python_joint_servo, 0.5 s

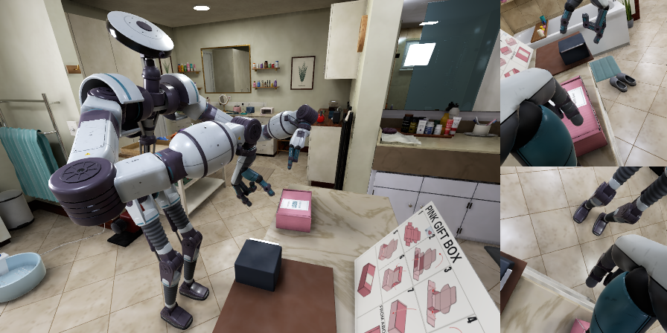R joints 81 47 -71 118 79 -93 -110, 597 -148 174, 60 5 -80, -80 10 -60, 60, tips 21 3 154, 21 113 154, 9 54 93. L joints 56 38 -27 94 88 -99 -40, 640 212 182, -20 -3 -98, -14 99 0, 46, tips 21 -13 153, 22 -103 155, 9 -55 93. Torso joints 537. Base. Camera 835 -812 585, -34 86 -38, 93 36 -3
right.servo_j([1.408, 0.826, -1.236, 2.065, 1.382, -1.628, -1.916])
right.gripper.move(0.060)
right.move_thumb(0.021, 0.003, 0.154)
right.move_index(0.021, 0.113, 0.154)
right.move_middle(0.009, 0.054, 0.093)
left.servo_j([0.971, 0.660, -0.464, 1.649, 1.543, -1.725, -0.705])
left.gripper.move(0.046)
left.move_thumb(0.021, -0.013, 0.153)
left.move_index(0.022, -0.103, 0.155)
left.move_middle(0.009, -0.055, 0.093)
torso.move(0.537)
base.move(0.000, 0.000, 0.000)

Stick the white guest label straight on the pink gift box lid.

finish()
